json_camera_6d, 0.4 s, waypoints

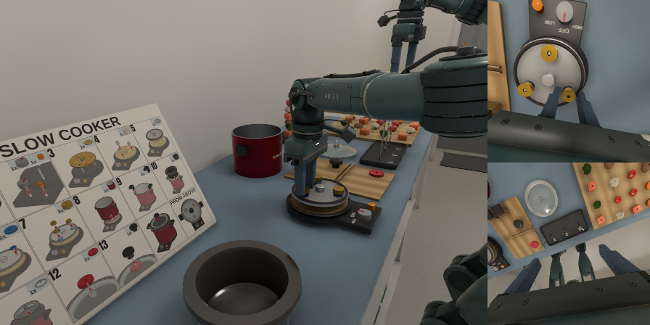R 479 -288 928, 4 92 38, 70 -30 65, 110. L 139 54 698, 3 92 38, -64 31 -70, 31. Base. Camera 399, -4 -92 -38
{"right": {"position": [0.479, -0.288, 0.928], "rotation": [-0.711, -0.242, 0.660, 0.702, -0.302, 0.645], "gripper": 0.110}, "left": {"position": [0.139, 0.054, 0.698], "rotation": [0.768, 0.218, -0.603, -0.640, 0.312, -0.702], "gripper": 0.031}, "base": [0.000, 0.000, 0.000]}

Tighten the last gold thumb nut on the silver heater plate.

{"right": {"position": [0.479, -0.288, 0.928], "rotation": [-0.711, -0.242, 0.660, 0.702, -0.302, 0.645], "gripper": 0.110}, "left": {"position": [0.139, 0.054, 0.698], "rotation": [0.972, -0.116, 0.204, 0.233, 0.367, -0.901], "gripper": 0.031}, "base": [0.000, 0.000, 0.000]}
